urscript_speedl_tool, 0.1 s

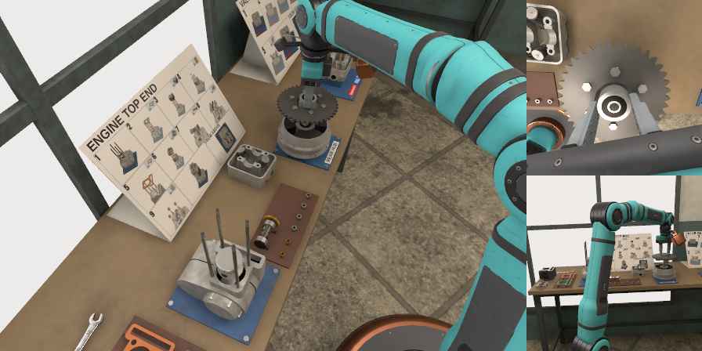R 124 578 754, 0 100 0, 15 0 99, 44. Base. Camera 754, 1 77 64, 100 -1 0

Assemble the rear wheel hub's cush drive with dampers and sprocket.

speedl(in_tool([0.002, 0.002, 0.013, 0.00, 0.00, 0.00]), a=5)
rq_move(175)
set_base([0.000, 0.000, 0.00])
